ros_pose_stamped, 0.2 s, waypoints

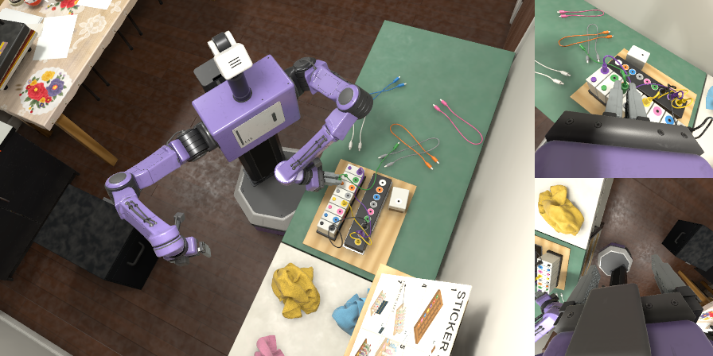R 442 -421 1208, 0 0 -100, -36 -93 0, 94. L 421 132 1002, 39 73 -56, 88 -47 1, 12. Base. Camera 901 -167 2490, -39 6 -92, 51 84 -17
right_pose: {position: {x: 0.4420, y: -0.4211, z: 1.2080}, orientation: {x: -0.983, y: 0.183, z: 0.000, w: 0.001}}
right_gripper: {position: 0.0940}
left_pose: {position: {x: 0.4213, y: 0.1324, z: 1.0023}, orientation: {x: -0.755, y: -0.456, z: -0.406, w: 0.240}}
left_gripper: {position: 0.0115}
base: {forward: 0.0000, left: 0.0000, turn_left: 0.000}

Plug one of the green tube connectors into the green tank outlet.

right_pose: {position: {x: 0.4413, y: -0.4193, z: 1.2089}, orientation: {x: -0.983, y: 0.183, z: 0.000, w: 0.001}}
left_pose: {position: {x: 0.4094, y: 0.1495, z: 0.9772}, orientation: {x: -0.753, y: -0.463, z: -0.400, w: 0.245}}
left_gripper: {position: 0.0001}
